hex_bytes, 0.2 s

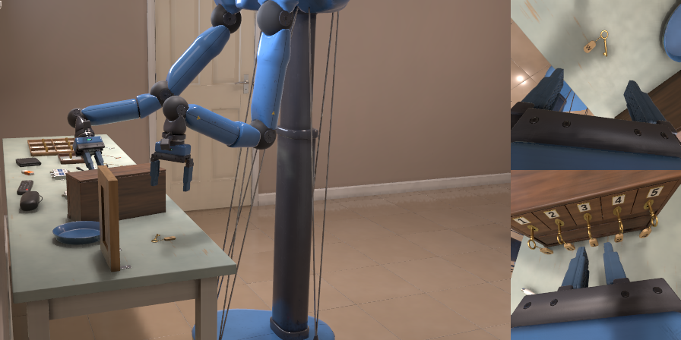R -536 485 2093, 42 69 -58, -81 0 -59, 26. L -240 453 1776, -7 100 -4, -94 -6 32, 94. Base. Camera 615, 1 22 97, 100 -2 0

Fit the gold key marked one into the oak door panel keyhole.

7EC7B28EF80B8007F6B89800800800800800800000800800800
